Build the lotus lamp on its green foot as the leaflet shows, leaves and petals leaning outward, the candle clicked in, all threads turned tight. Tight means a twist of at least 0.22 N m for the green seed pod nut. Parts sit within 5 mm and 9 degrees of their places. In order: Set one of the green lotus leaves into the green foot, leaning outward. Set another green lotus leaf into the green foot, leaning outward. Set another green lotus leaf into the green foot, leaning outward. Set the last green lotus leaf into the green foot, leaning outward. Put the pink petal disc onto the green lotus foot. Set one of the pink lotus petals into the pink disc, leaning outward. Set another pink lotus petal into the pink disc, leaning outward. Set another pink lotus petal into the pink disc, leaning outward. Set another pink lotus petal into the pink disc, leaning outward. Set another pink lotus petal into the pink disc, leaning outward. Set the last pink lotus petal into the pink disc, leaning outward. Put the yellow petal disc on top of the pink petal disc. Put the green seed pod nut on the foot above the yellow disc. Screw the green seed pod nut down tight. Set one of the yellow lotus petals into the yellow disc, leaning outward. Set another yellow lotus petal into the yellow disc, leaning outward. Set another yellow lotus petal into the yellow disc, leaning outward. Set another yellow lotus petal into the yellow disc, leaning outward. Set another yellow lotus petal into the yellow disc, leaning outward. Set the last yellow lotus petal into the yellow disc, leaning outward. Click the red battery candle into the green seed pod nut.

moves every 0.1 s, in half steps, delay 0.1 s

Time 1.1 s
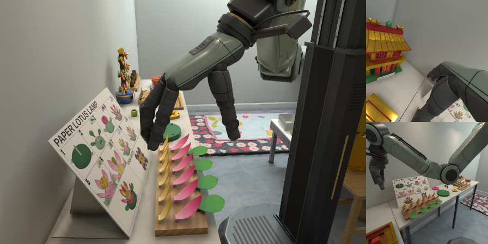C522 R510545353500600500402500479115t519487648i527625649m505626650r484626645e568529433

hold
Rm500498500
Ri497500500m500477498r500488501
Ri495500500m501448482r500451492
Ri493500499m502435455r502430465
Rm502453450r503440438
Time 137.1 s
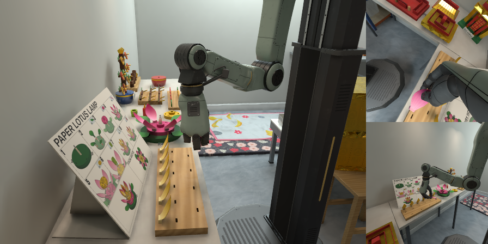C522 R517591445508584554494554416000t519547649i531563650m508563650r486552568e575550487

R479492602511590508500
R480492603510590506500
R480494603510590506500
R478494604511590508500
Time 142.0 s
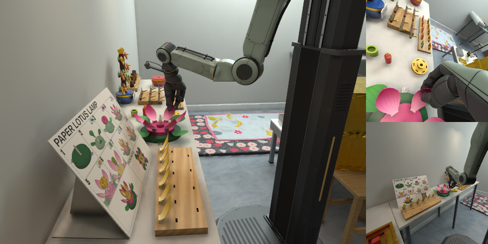C522 R488602551488595472542530585005t519543649i531567650m508568650r486552568e563548501

R501490502t501488500i500513500m500512500r500497508
R502486504t500488500i500512500m500511499r500499506
R502482504t500488500i500511500m500511499r500500504
R503478505t500488500i500511500m500511500
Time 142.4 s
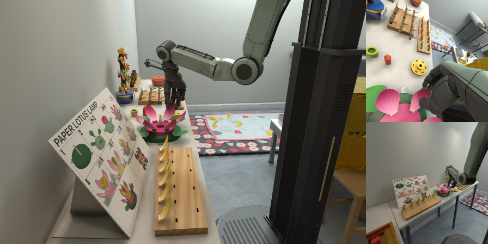C522 R489600551488595472542530585034t519529649i531582650m508582650r486548577e562548501

R503478505t500488500i500511500m500511500
R503478505t500489500i500511500m500511500
R503478505t500489500i500511500m500511500
R503478505t500489500i500511500m500511500r500500501
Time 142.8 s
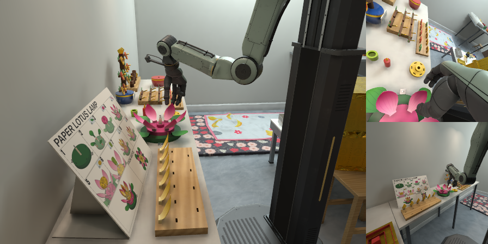C522 R489595552488595472542530585062t519515649i531596650m508596650r486549579e562548501

R503478505t500488500i500511500m500511500
R501478506t500488500i500511500m500511500
R500480509502498499500i500509500m500509500
R500486518506496499500t500496500i500505500
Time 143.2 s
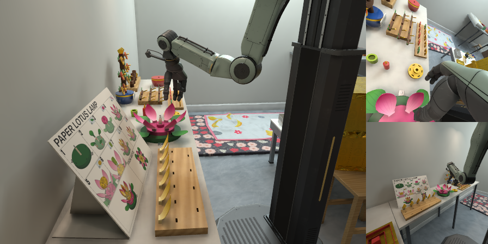C522 R490590554488595472542530586091t519500649i531610650m508610650r486549580e561548502

R498494526511494499500
R496506534512492498500
R496514539514490497500
R496522539517488498500
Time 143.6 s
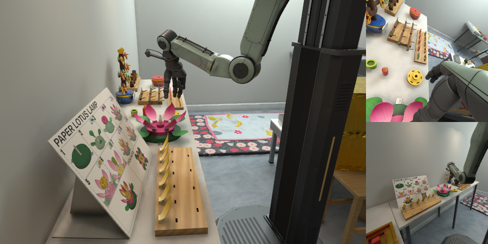C522 R489590560491597479538523590097t519498649i531613650m508614650r486549580e560547503

R496526536517488498500
R496530534514488497500
R496530534512488498500
R496534531512488498500
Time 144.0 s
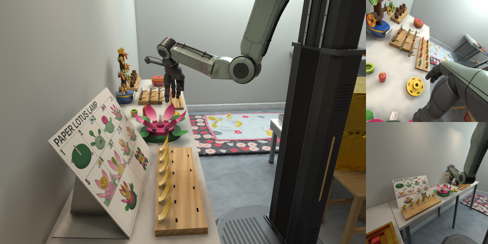C522 R488596569495599489529512595097t519498649i531613650m508614650r486549580e561548503

R498536530512488496500
R497536529512490496500
R496536527512490498500
R498538522510490497500
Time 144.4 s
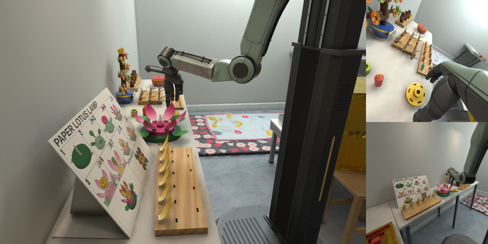C522 R488604576499600497521503598097t519498649i531613650m508614650r486549580e561547504

R498538517508492498500
R499532512504494500500
R501526506
R501518502
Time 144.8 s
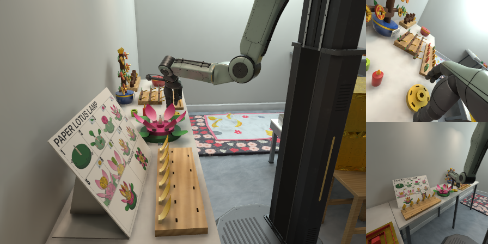C522 R487611580500600502516498599097t519498649i531613650m508614650r486549580e561547504

R500510500
R500506500
hold
hold
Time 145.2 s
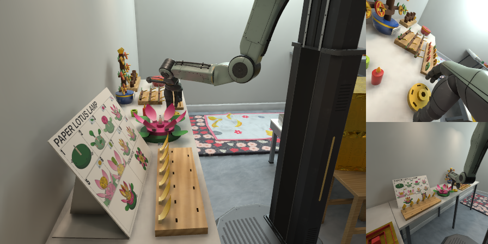C522 R488614580500600502516498599097t519498649i531613650m508614650r486549580e560547504

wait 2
R502516499t500503500i500497500m500496500
R502532499502500499500t500505500i500495500m500495500
R500534500m500495500
R500526500t500505500i500495500m500495500
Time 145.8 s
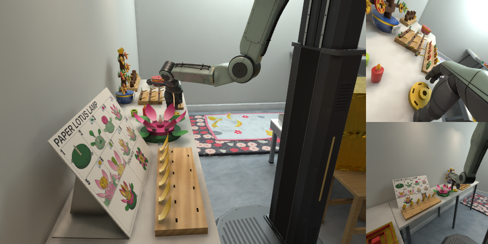C522 R488617580500600502516498599091t519501649i531611650m508611650r486549580e560547504

R500516500t500504500i500495500m500495500
Rt500504500i500495500m500495500
Rt501505500i500495500m500495500
Rt501500500i500495500m500495500
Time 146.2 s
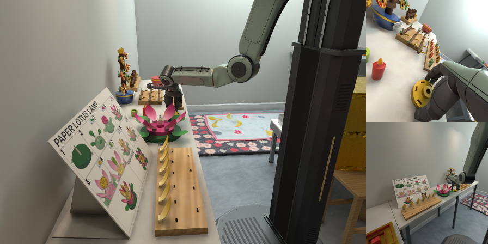C522 R488621580500600502516498599081t519504649i531605650m508605650r486549580e559547505

Rt500503500i500499500m500499500
Rt501509501i500498500m500498500r500500497
Rt501515500i499496500m500496499
R500498500t501515500r500500496
R500492500t500515500i499494500m500494499r500500497
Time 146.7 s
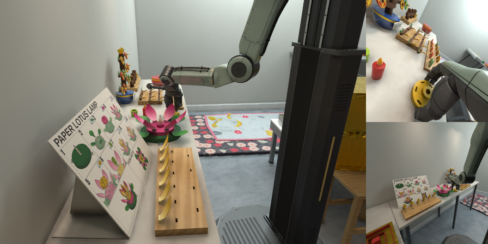C522 R488621580500600502516498599079t519505649i531603650m508603650r486549578e559547505

R499480498i500493500m500493499r500500497
R498456488500496500500i500492500r500500497
R497432477500492500500r500501497
R495416464500488500500r500501497
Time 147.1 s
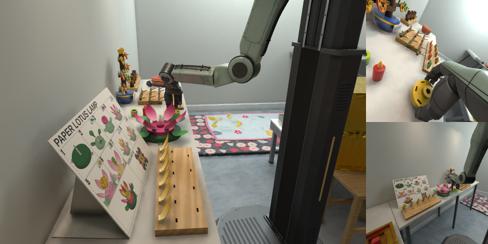C522 R487616579500600502515498599078t519507649i531603650m508603650r486549574e561548503

R491408453500484500500i499493500r500501497
R488408443500482500500
R487414432497480499500r500501497
R486424423497476499500
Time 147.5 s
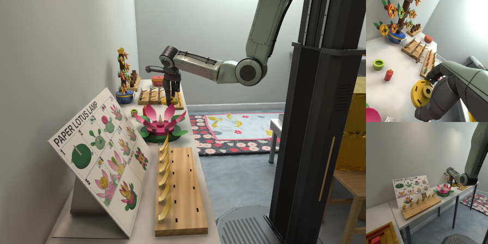C522 R486596569500600503504497600078t519507649i531603650m508603649r486550570e566549499

R483436414499470498500
R482456403499468498500r500501499
R482478398497468499500
R481510401498468501500
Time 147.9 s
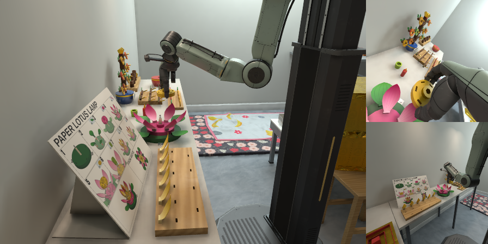C522 R483582550500600503483497598078t519507649i531603650m508603649r486551568e571550495

R482538407498470501500
R486556426497476499500
R490562447497482499500
R495550469498488501500
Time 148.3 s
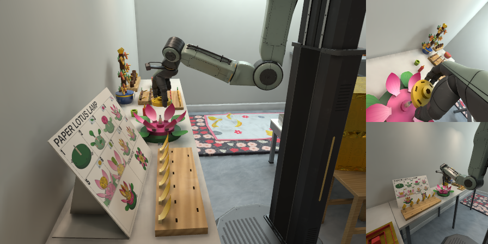C522 R479589531499600503463497593078t519507649i531603650m508603649r486552568e578550492

R497532486
R498514496
hold
hold
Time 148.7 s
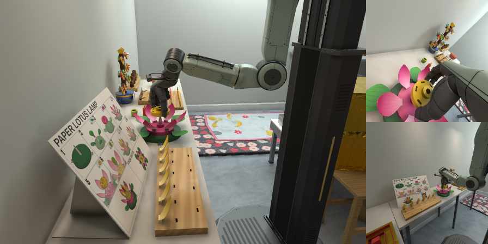C522 R478596527499600502458497591078t519507649i531603650m508603649r486552568e581550492

hold
hold
R498502501498500501500
R498506501
R497516499497498499500
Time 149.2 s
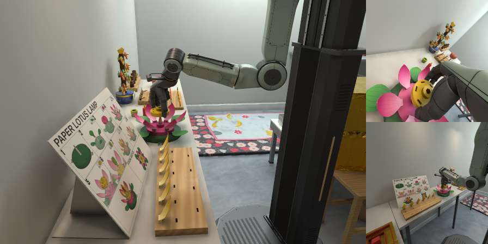C522 R478597527499600501458498591078t519507649i531603650m508603649r486552568e581550492

R499526498
R500530500500500500500
R500532500
R500530500
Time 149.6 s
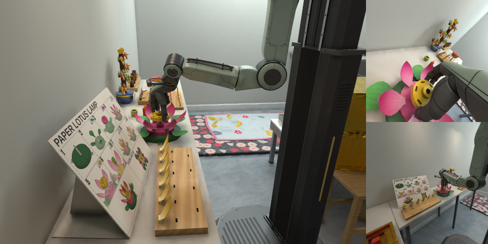C522 R478602527499600501457499590078t519507649i531603650m508603649r486552568e581550492

R500524500
R500518500
R500514500
hold
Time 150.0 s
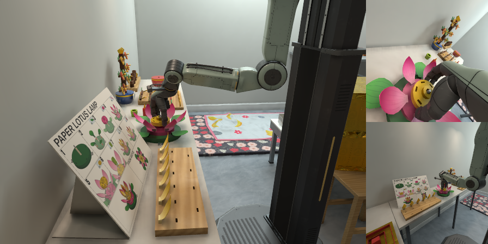C522 R478607527499600501457499590078t519507649i531603650m508603649r486552568e581550491

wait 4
Rt501507500i500496500m500496500
R500498500t501500500i500499500m500499500
Rt500499500i500501500m500501500
hold
Rt500499500i500501500m500501500
Ri500502500m500502500
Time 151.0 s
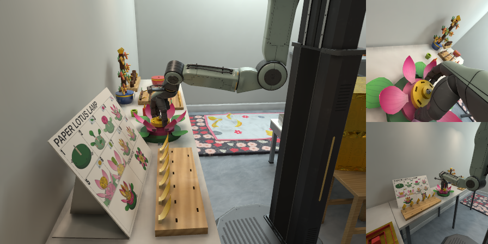C522 R478608527499600501457499590081t519505649i531604650m508604650r486552568e581550491

Rt500496500i500505500m500505500
R500496500t500495500
R500476500
R500454500
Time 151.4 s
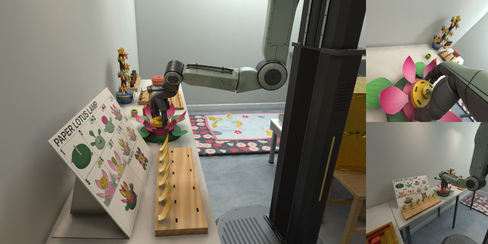C522 R478607527499600501457499590088t519502649i531609650m508609650r486552568e581550491

R500442500t500501500i500501500m500501500r500498505
R500446500t500502500r500499506
R500468500t501502500r500499506
Rr500499506
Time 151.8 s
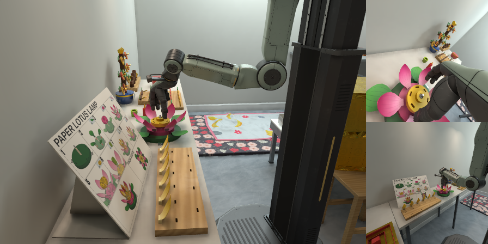C522 R478596527499600501457499590090t519500649i531610650m508610650r486550572e580550492

Rr500499505
Rr500499505
R498498501t500502500i500499500m500498500
R487492509t500506500i500495500m500494500
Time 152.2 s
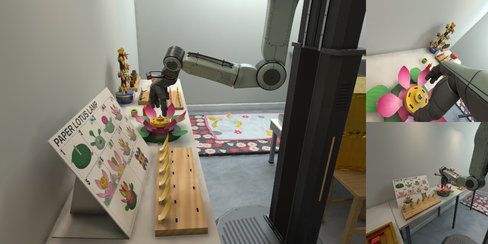C522 R478595527499600501457499590089t519502649i531610650m508610650r486549578e580550492

R472484520499496498500t500509500i500492500m500491500
R450476538499494498500t500511500i500490500m500490500
R430474555499492498500t500511500i500489500m500489500
R421482569501490497500t500511500i500489500m500489500
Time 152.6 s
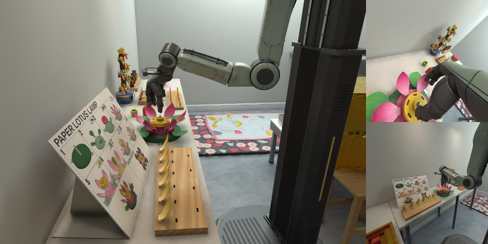C522 R472592532500600500455500589073t520510649i531602650m508601650r486549580e573550493

R421494578501490497500t500510500i500489500m500490500
R429506583500492500500t500507500i500495500m500495500
R433514588501492502500t500502500i500496500m500497500
R442524592501494502500t500498500i500499500m500500501
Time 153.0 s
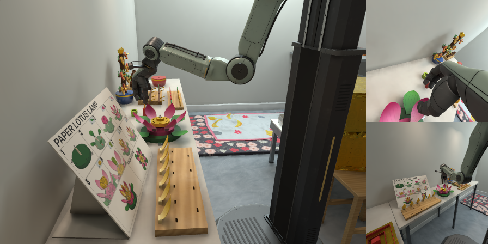C522 R455590548502600499449502586048t520522649i531590650m508589650r486549580e554546500

R448532593499494503500t500502500i499497500m500498500r500500499
R458544591502494504500t500501500i500499500m500499500r501500500
R466550586502496504500t500502500i500499500
R477554571502498504500i500501500
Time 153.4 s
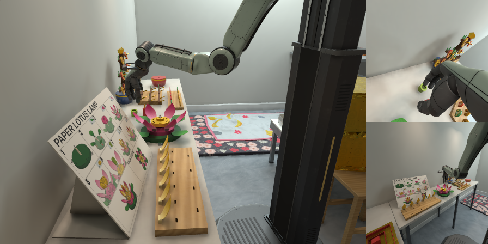C522 R443597569502600499444502583045t520523649i531587650m508588650r486549579e541540510

R483554557502498504500
R493544533
R499528514
R499514503
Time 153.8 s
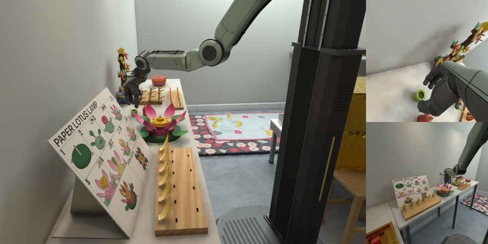C522 R439608581501600499443501582046t520523649i531588650m508588650r487549580e533534518

R500504500
hold
hold
hold
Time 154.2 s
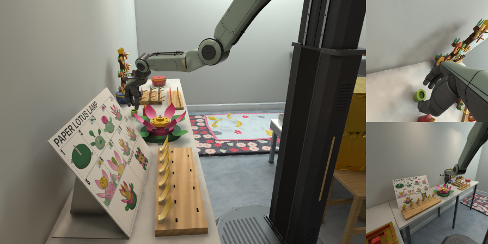C522 R439610582500600500443500582046t520523649i531588650m508588650r487549580e533534519

R499518498501498502500t500504500i500496500m500496500
R500536500t500505500i500495500m500495500
R502538499t500505500i500495500m500495500
R500528500t500504500i500494500m500495500
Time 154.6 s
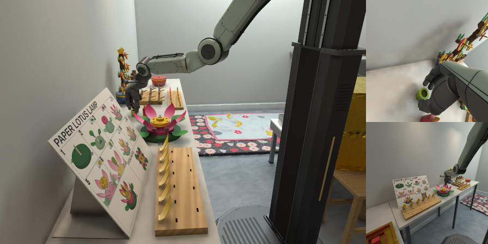C522 R439615582500600500442500582038t520527649i531584650m508584650r487549580e532533519

R500516500t500504500i500494500m500495500
Rt500504500i500494500m500495500
Rt499500500i500494500m500495500
Rt500504499i500498499m500499499
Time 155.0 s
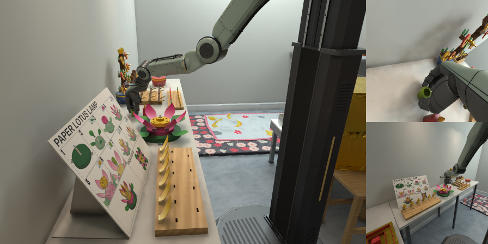C522 R439618582499600500442500582030t520530649i531579650m508579650r487549580e531532520

Rt500509498i499497499m500498499r499500497
Rt501515496i499496498m500497498
Rt501514497m500495498r500500496
Ri499493498m500494498r500500497
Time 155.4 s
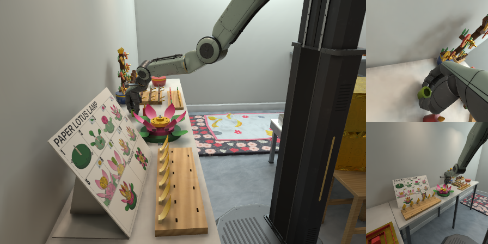C522 R439618582500600500442500582028t520532648i531578650m508579650r486549577e531533520

Rm500493498r500500497
Rr500500497
R501492497r500501497
R503480496
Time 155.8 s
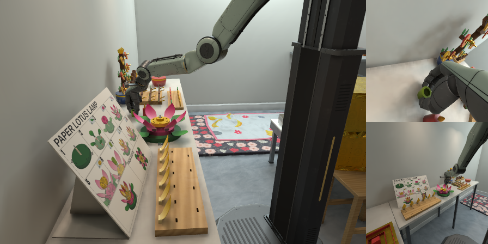C522 R439618582500600500442500582028t520531648i531578650m508579650r486549573e531533520

R508462489498494496500r500501497
R516446478496490493500
R524438464494484492500r500501497
R530436454493478490500
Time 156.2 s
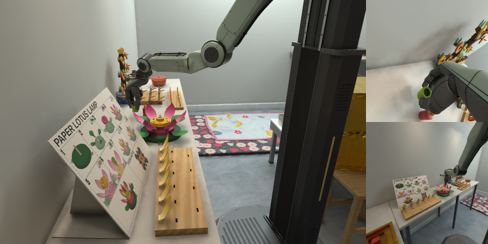C522 R441608578503600499438503579028t520531648i531578650m508578650r486550570e536536517

R537434446492470489500
R544434438489462488500r500501499
R552440427488452490500
R560446416487442493500
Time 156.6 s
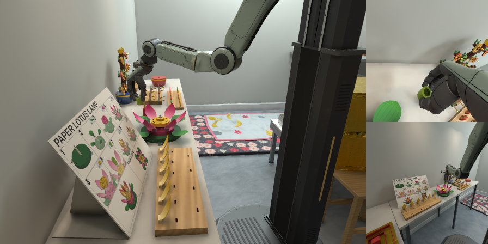C522 R450594566511599495421512561028t520531648i531578650m508578650r486551568e544541512

R565454409487434498500
R567464405489426501500
R571482403493422508500
R568502407494422514500
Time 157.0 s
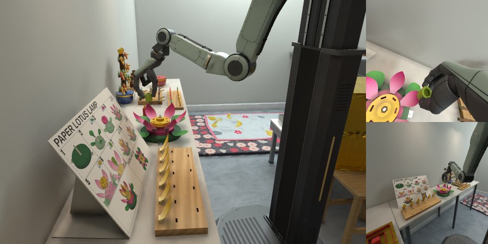C522 R465585545513599495402514513028t520531648i531578650m508578650r486552568e557546507

R562520417498428517500
R551534434500438518500
R536538453500456513500
R519532476499478507500
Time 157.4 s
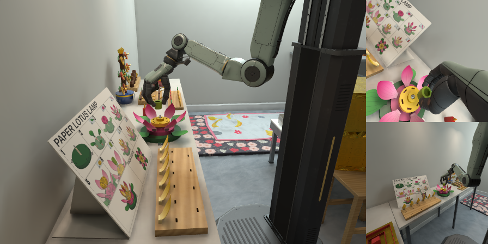C522 R477590529501600500407501464028t520531648i531578650m508578650r486552568e571550499

R507520492498492501500
R501510497
hold
hold
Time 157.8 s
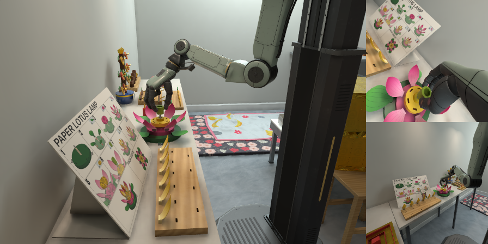C522 R478593527500600500409500458028t520531648i531578650m508578650r486552568e574550497

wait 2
R502504499501500502500
R501508497502500504500
R501510497
R500512500
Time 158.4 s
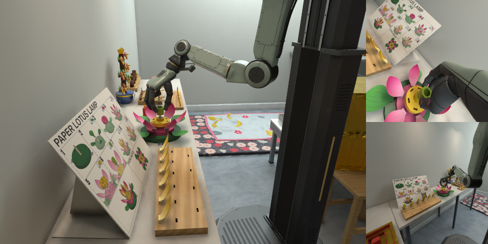C522 R478594527499600500409499458028t520531648i531578650m508578650r486552568e575550496

R500512500
R500512500500504500500
R500506500500528500500
R500502500500554500500
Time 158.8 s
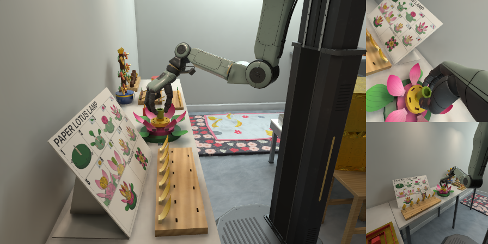C522 R478597527498600500409499459028t520531648i531578650m508578650r486552568e575550496

R499502498501564502500
R502502499501562502500
R500502500500558500500
R500502500502556499500
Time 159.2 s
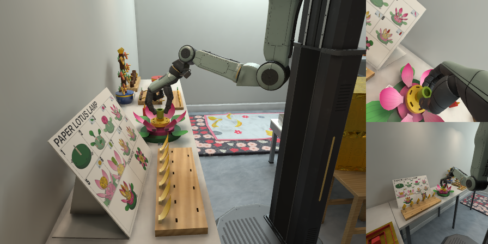C522 R478597527498600501400498501028t519531648i531578650m508579650r486552568e584550490

R500502500503548501500t503513497
R500502500501528502500
R500502500500510500500
hold
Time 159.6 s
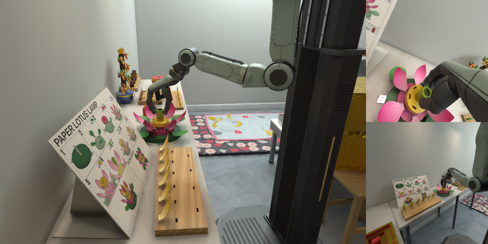C522 R478597527499600502406498533028t520531648i531578650m508578650r486552568e588550489

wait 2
Rt501509498i500496499m499496498
R500500500t500503500i500499500m500499500
Rt500499500i500501500m500501500
hold
Rt500499500i500501500m500501500
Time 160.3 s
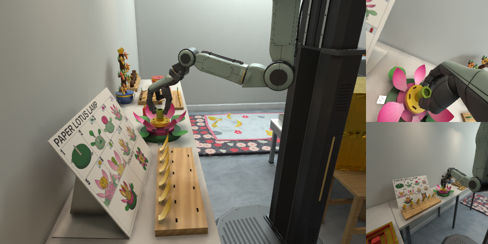C522 R478597527499600502406498534030t520530649i531579650m508579650r486552568e588550489

Rt500499500i500501500m500501500
Rt500497500i500503500m500504500
R499500494t500496500i500504500m500505500
R490500469497500499500t500497500i500504500r500499502
R485500447t500499500i500503500r500498506
R508500455t500501500r500497508
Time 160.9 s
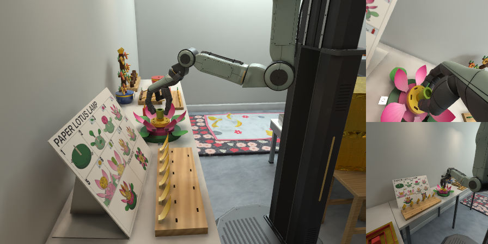C522 R477597524499600501406499534039t520526649i531583650m508584650r486551568e588550489

R531500477r500498508
R526498511r500499506
R509500538
R509502556t499500500
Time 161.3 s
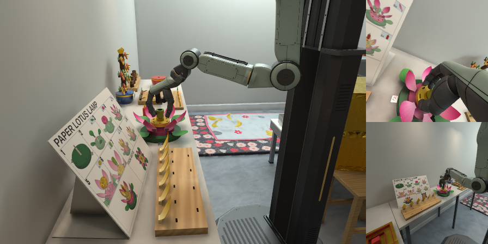C522 R480597518499600501406499534041t520527649i531585650m510589651r486548578e593550488

R521502561499502498500m498491498
R533502553m498489497
R531502542m499493498
R486504530i498489499m500499500
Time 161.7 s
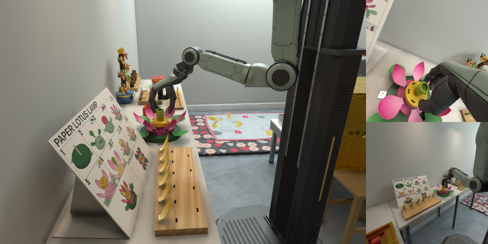C522 R483597530499600500406499534043t519527649i532594651m508584650r486548579e591550487

R439502517i498489498m501503501
R442500485i499496499
R474500455i500501500
R481498442t503501500
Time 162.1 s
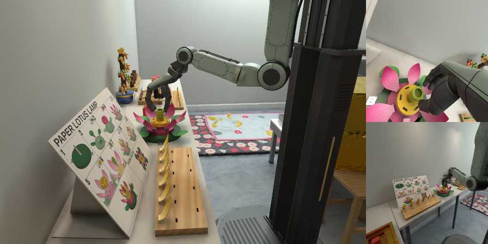C522 R476597533500600500406500534039t517526649i530582649m508585650r486548579e583550491

R475500441t509505500
R509500445t510510500
R551502459t505508499i500501500
R550502496t500502500r500500501
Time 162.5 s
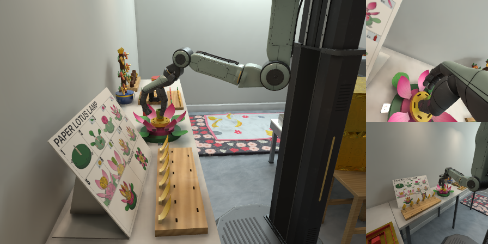C522 R474597520500600501406499534040t520526649i530584650m509585650r486548579e586550490

R522498533t498499500
R513502554
R519504560m497491498
R530502552m498489497
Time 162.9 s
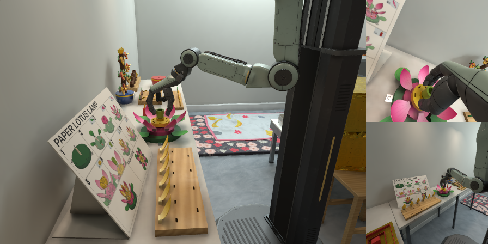C522 R480597524499600500406499533043t520528649i530585650m510593651r486548580e591550488

R531502542i499495500m499493498
R489502531i499491499m500499500
R439502517i499490499m500502501
R442502485i500496499
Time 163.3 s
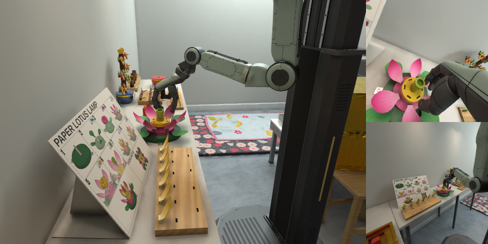C522 R483597533499600500406499534038t520527649i531587650m508582649r486548580e589550488

R476502454i500501500
R482498441
R477498440t509505500
R509500445t509510500
